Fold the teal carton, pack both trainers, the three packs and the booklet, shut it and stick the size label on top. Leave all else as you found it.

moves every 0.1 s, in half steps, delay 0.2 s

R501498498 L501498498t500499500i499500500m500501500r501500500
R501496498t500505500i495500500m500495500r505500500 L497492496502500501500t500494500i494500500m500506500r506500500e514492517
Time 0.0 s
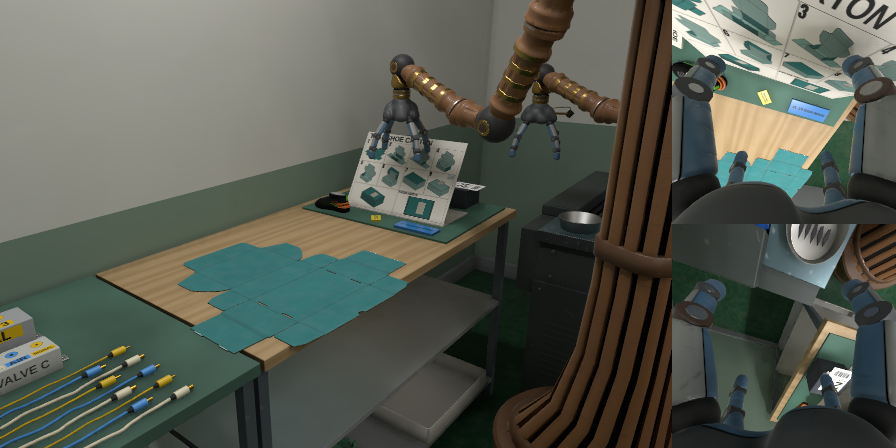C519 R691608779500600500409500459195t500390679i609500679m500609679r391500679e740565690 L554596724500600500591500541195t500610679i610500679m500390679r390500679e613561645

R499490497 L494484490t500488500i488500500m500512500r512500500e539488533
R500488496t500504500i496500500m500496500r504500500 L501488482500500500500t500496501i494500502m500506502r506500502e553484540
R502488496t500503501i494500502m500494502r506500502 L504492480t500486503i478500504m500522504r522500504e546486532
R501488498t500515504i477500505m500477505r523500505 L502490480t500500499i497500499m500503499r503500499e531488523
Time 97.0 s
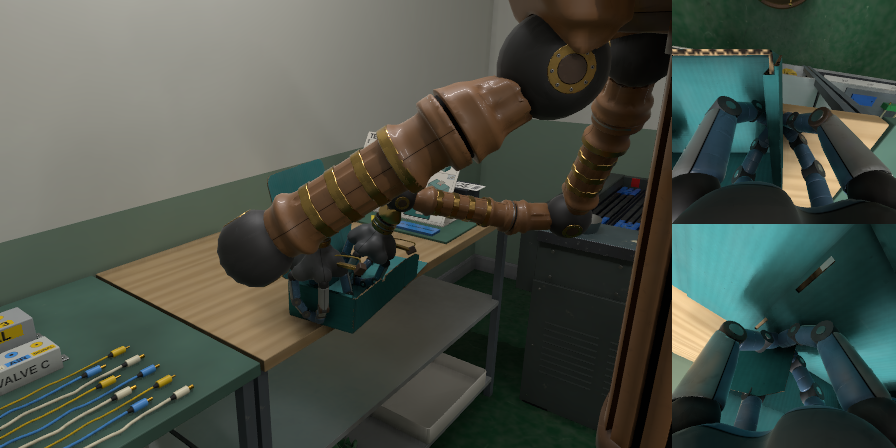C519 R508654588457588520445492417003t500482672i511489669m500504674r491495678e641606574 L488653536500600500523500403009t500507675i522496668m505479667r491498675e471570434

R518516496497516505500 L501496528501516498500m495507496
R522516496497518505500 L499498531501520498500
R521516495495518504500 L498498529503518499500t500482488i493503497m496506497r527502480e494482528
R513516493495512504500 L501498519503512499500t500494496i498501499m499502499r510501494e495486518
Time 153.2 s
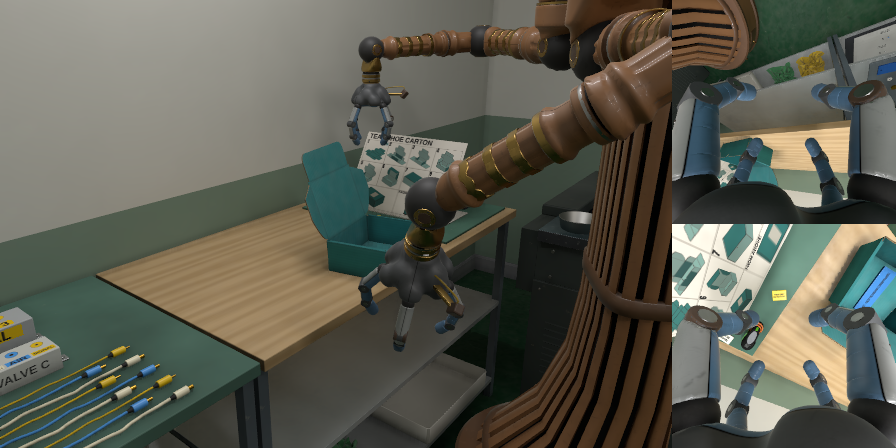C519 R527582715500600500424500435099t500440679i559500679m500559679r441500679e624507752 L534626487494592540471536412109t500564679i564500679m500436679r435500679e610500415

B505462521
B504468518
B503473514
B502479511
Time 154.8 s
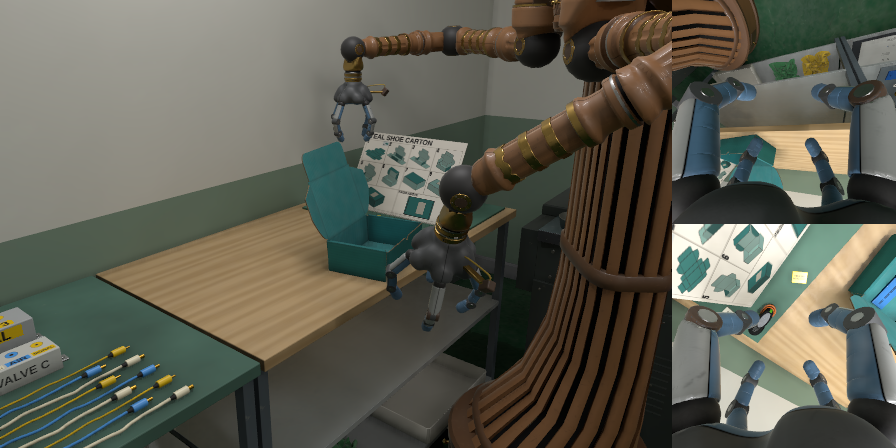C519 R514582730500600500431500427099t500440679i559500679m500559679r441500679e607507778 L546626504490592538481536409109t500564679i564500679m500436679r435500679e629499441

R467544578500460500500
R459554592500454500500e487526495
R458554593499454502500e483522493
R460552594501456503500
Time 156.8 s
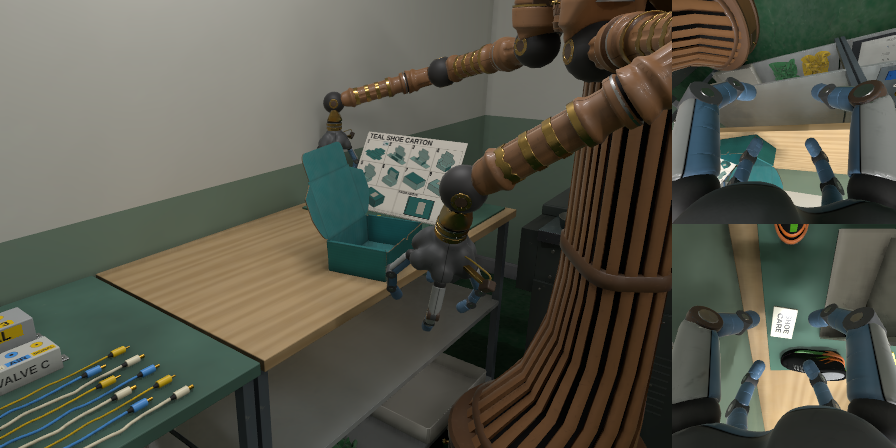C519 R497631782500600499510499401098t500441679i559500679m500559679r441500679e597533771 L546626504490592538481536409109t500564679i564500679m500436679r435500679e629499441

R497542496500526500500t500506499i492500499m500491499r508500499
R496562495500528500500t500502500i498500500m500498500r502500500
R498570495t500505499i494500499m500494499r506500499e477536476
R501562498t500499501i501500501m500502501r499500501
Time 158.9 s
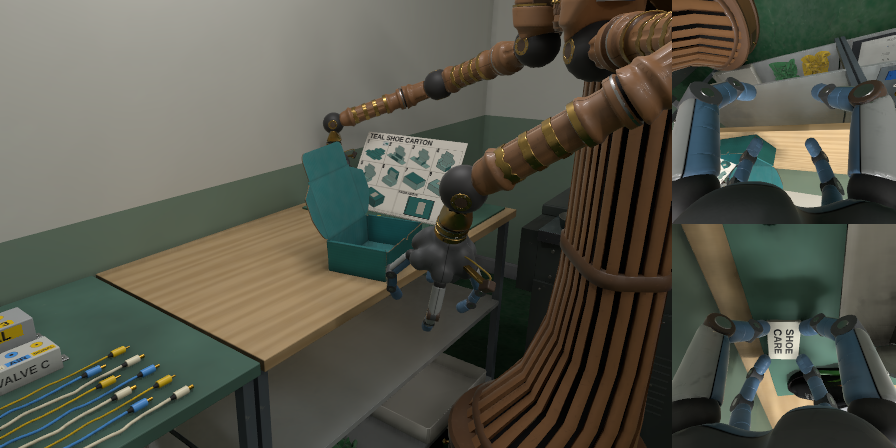C519 R496651782500600500494500400060t500460678i541502679m501540679r458498679e593544765 L546626504490592538481536409109t500564679i564500679m500436679r435500679e629499441

Rr525507489
Rr523508489
Rm493478489 L503498499
hold
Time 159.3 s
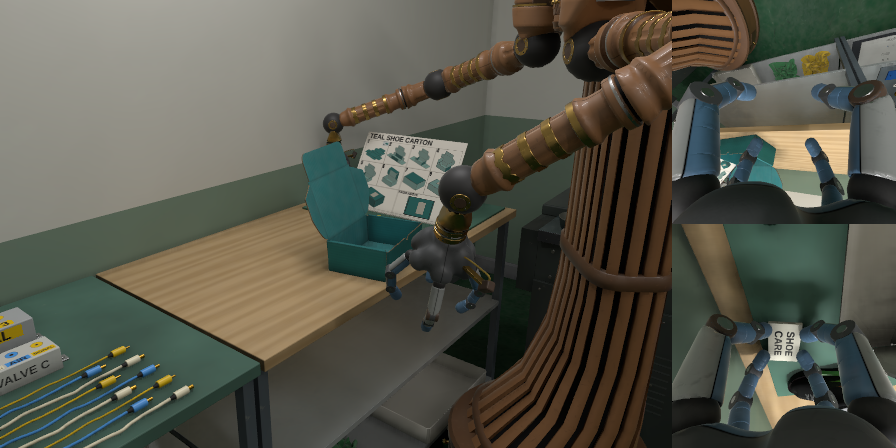C519 R496651782500600500494500400050t500464677i535509677m507534677r465491676e593544765 L546626504490592538481536409109t500564679i564500679m500436679r435500679e629499441

hold
R502496501
R502490501
R502478501
R503468499
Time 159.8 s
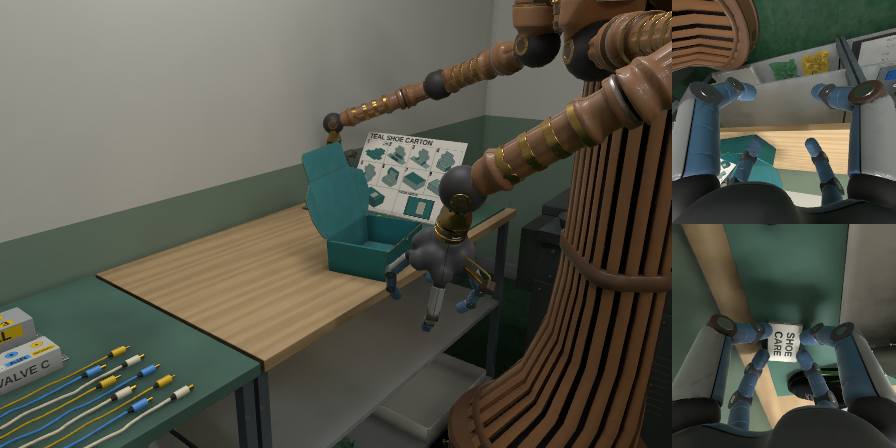C519 R496651782500600500494500400048t500464677i532512676m508532676r466489676e593544765 L546626504490592538481536409109t500564679i564500679m500436679r435500679e629499441

R503454499
R501442498e501468512
R500428500e500460513
R502424501e502460513
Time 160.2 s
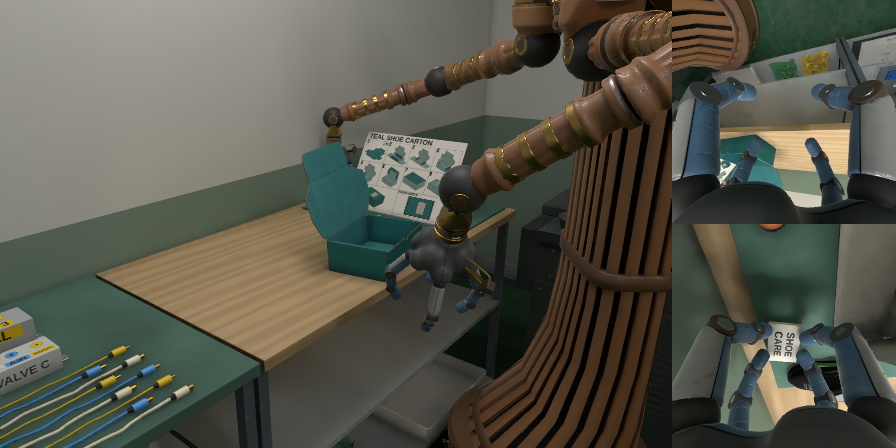C519 R496644782500600500494500400048t500464677i532512676m509531676r466489676e595541767 L546626504490592538481536409109t500564679i564500679m500436679r435500679e629499441

R503450499
hold
hold
hold
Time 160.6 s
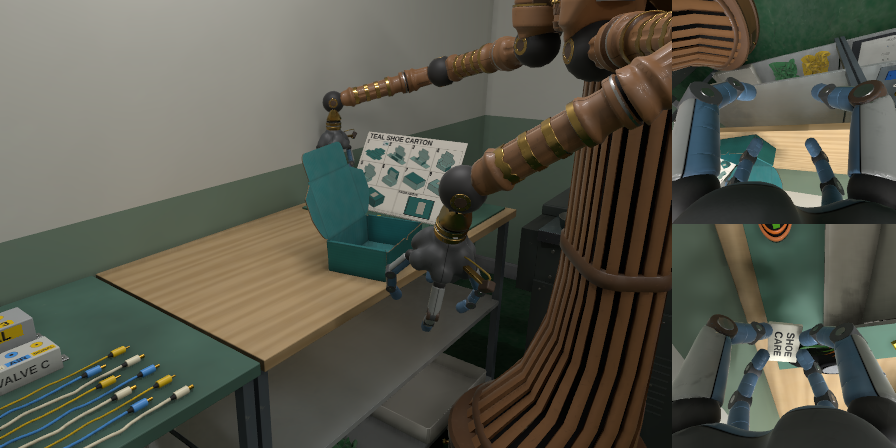C519 R496630782500600501494501400047t500464677i531512675m509531676r466489676e597533771 L546626504490592538481536409109t500564679i564500679m500436679r435500679e629499441

hold
hold
hold
hold
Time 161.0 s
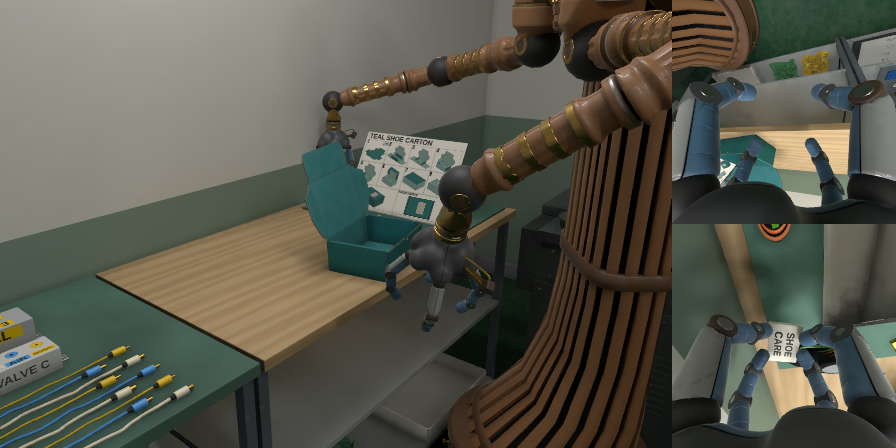C519 R496630782500600500494500400047t500464677i531512675m509531676r466489676e597533770 L546626504490592538481536409109t500564679i564500679m500436679r435500679e629499441

R501498498
hold
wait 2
R500470475500504500500t500513494i485488492m491483491r519511491
R498442449500508500500t500512494i486488493m491485492r517511492
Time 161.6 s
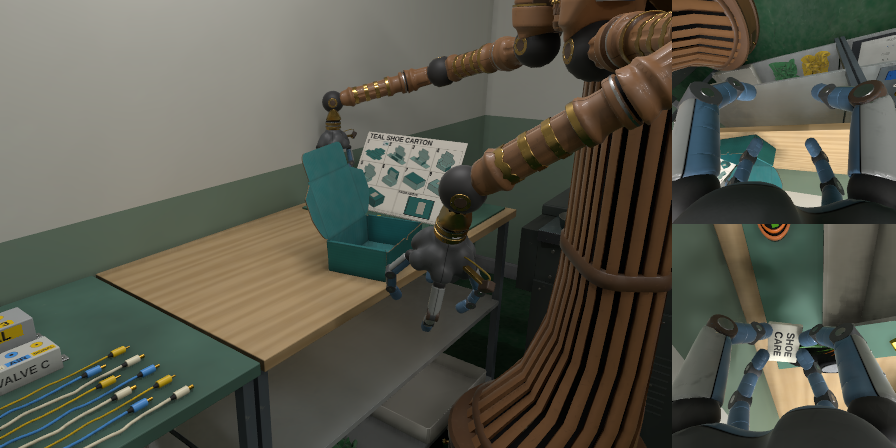C519 R496630781500600500494500400047t500464677i531512675m509531676r466489676e597533770 L546626504490592538481536409109t500564679i564500679m500436679r435500679e629499441

R509434425500514500500t500511495i487488494m491486493r516511493e509464512
R524440410500518500500i488488495m491487494r515511493
R536442401498520499500i489488495
R541444395498522499500t500510495m491488494r514512494e517476511
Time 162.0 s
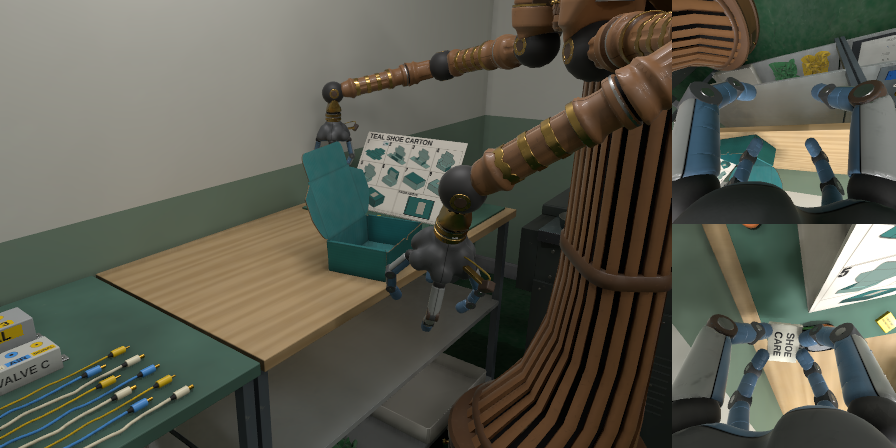C519 R497619769500600501486501401047t500464677i531512675m509531676r466488676e599528772 L546626504490592538481536409109t500564679i564500679m500436679r435500679e629499441

R542448398498522499500i490488495e511476508
R542452402496522498500e506478506
R541454404496522498500
R539454403496520498500
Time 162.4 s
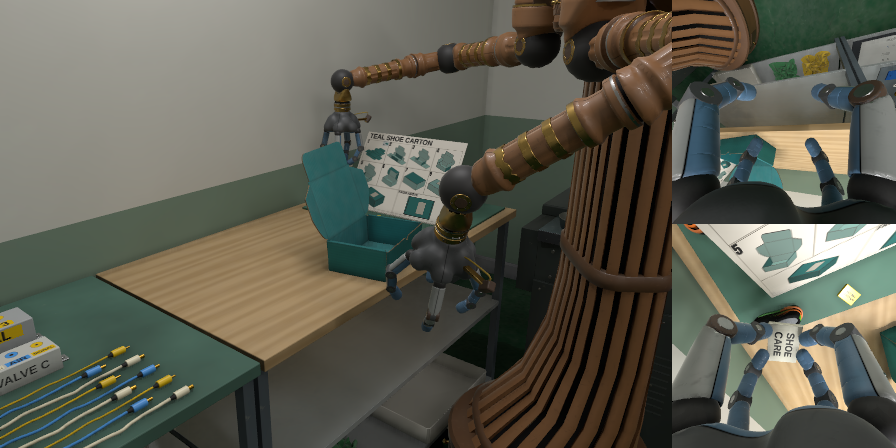C519 R505608747499600501470501405047t500464677i531512675m509531675r466489676e604522776 L546626504490592538481536409109t500564679i564500679m500436679r435500679e629499441

R540452406496520498500e490486497
R540452406499522497500e484478496
R541452404499522497500e475482491
R539454403496522498500t500509496i490488496m491489495r513511494e475482491
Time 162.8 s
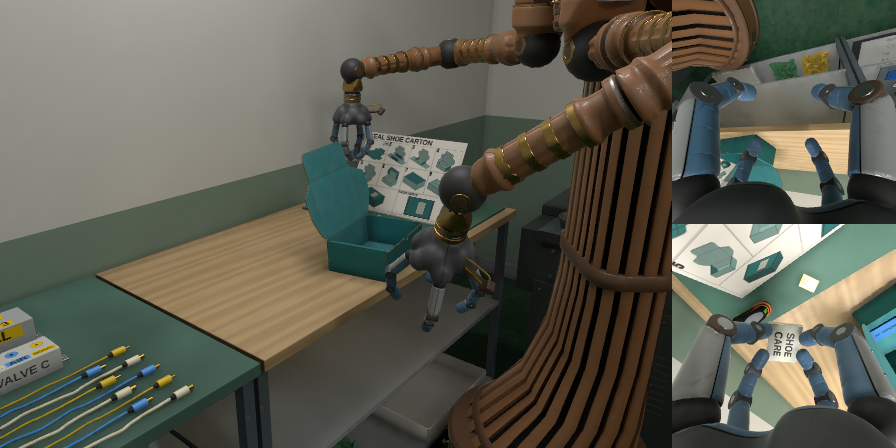C519 R514597726499600501455500411047t500464677i531512675m509531675r466489676e605518777 L546626504490592538481536409109t500564679i564500679m500436679r435500679e629499441

R540452406496522498500
R540452406498520499500
R540454406498520499500
R537460406498522499500e453480477
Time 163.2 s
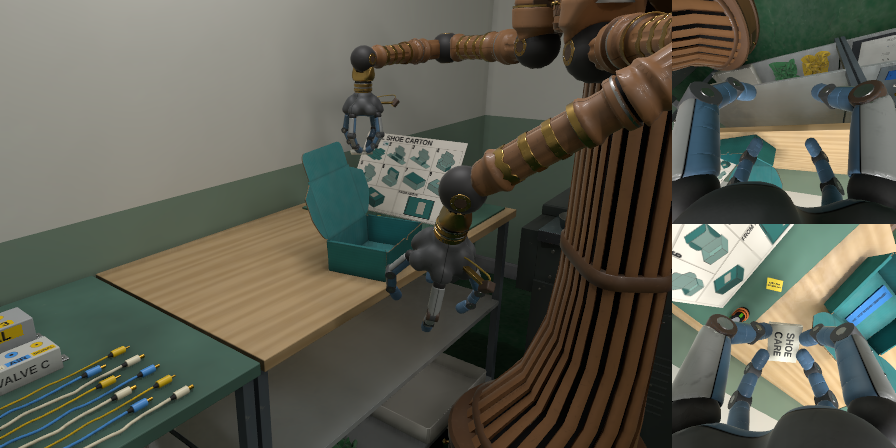C519 R522587704499600501440500420047t500464677i531512675m509531675r466489676e600513775 L546626504490592538481536409109t500564679i564500679m500436679r435500679e629500441

R532474408499522497500
R526488410499520497500
R520510413498518499500
R514528419498516499500e439518458
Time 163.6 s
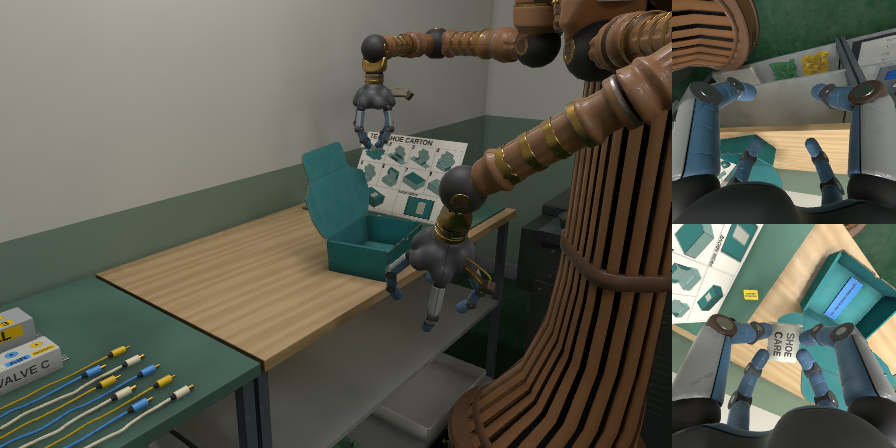C519 R529580684500600501428501431047t500464677i531512675m509531675r466489676e590509770 L546626504490592538481536409109t500564679i564500679m500436679r435500679e629499441

R508548422498516499500e439530453
R504560422497516501500e441540450
R501568423497514501500
R500570425497514501500
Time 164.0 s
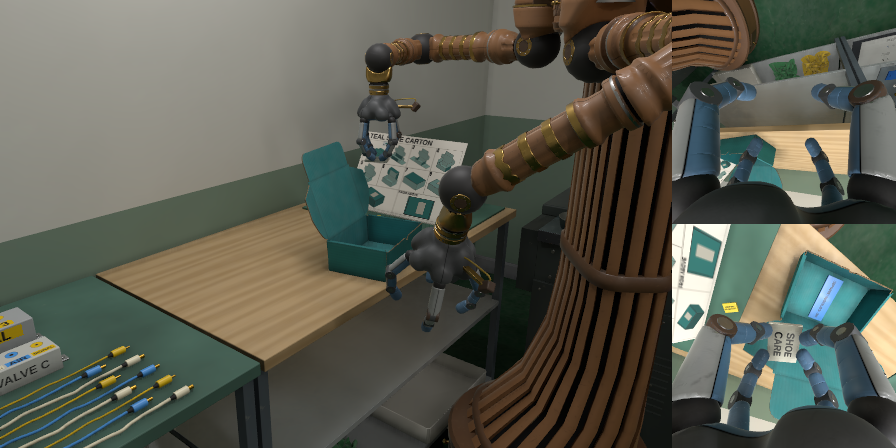C519 R531588665500600501419501441047t500464677i531512675m509531675r466489676e577513761 L546626504490592538481536409109t500564679i564500679m500436679r435500679e629499441

R500568425499516502500
R500570425499516502500
R500570425499514502500e456548435
R500568429499514502500e462548436
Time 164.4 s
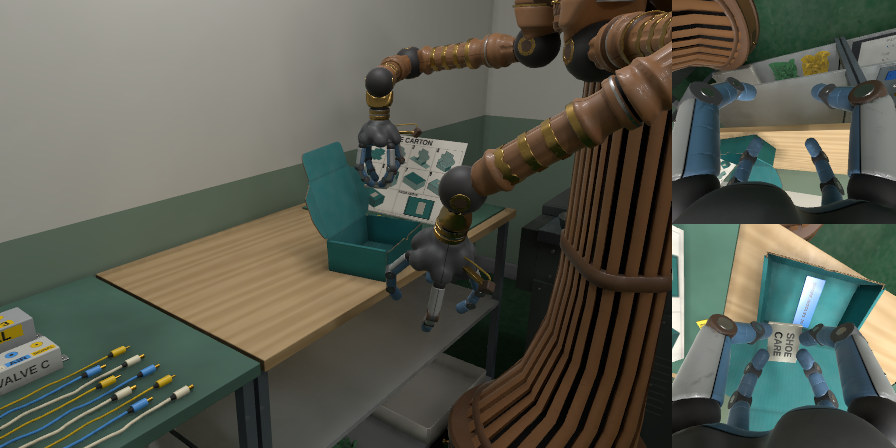C519 R530604648500600501413501451048t500464677i531512675m509531675r466489676e564524748 L546626504490592538481536409109t500564679i564500679m500436679r435500679e629499441

R499564443499512502500e472546446
R501562460499508502500e483542459
R502558480497504501500e496536478
R502558496
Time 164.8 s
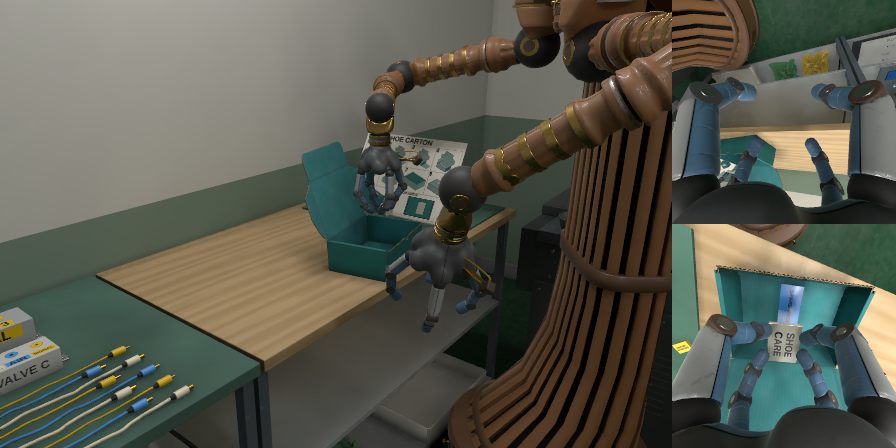C519 R530619633501600501408501460048t500464677i531512675m509531675r466489676e556534734 L546627503490592538481536409109t500564679i564500679m500436679r435500679e629499441

R503568504
R504578502499500502500
R501574503e507536488
R502562501e504526488
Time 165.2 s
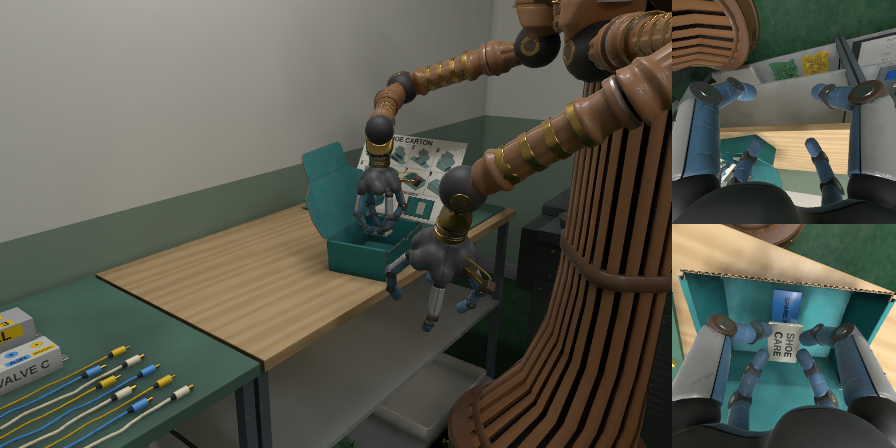C519 R530634632501600500408501461048t500464677i532512675m509531675r466489676e556543731 L546626504490592538481536409109t500564679i564500679m500436679r435500679e629499441

R502548501
R504534502i490491496m493489495r513508495
R503516504t500505498i495491498m493494498r508508497
Rt500497500i505491501m493505501r498508500
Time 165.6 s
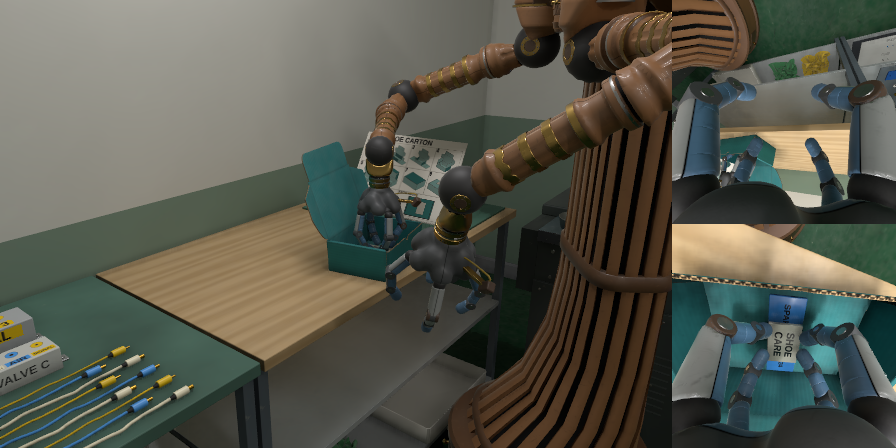C519 R530647631501600500408501461048t500464677i532512675m509531675r466489676e558550728 L546626503490592538481536409109t500564679i564500679m500436679r435500679e629499441

Rt500491502i513491504m493513503r490508503
Rt500490502i514491504m493515503r488508503
Ri511493502m495512502r489506502
Ri504496501m497505501r495505501
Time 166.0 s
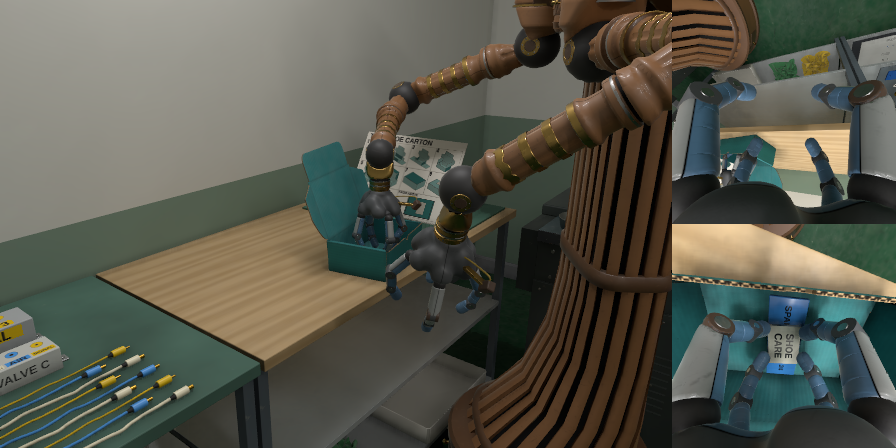C519 R530649632500600500408500461061t500458678i540505677m503539678r460495678e559551728 L546626504490592538481536409109t500564679i564500679m500436679r435500679e629499441

Rt500499500m499501500r499503500
R502496501t500501500m500499500
R502478501t500501500
R502454501
